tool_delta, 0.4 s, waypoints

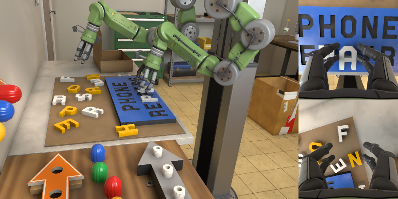R -325 350 1316, -36 93 -7, -3 6 100, 77, tips 18 -47 147, 18 46 147, -18 46 147, -18 -46 147. L -12 408 1110, -36 93 -10, -26 0 97, 41, tips 18 29 146, 18 -29 147, -18 -30 147, -18 30 147. Base. Camera 1292, 2 39 92, 100 -6 0

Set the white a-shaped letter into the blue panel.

R500500500500500500501t500500500i500500500m500500500r500500500 L496500510500500500501t500500500i500500500m500508498r500492498 B500500500
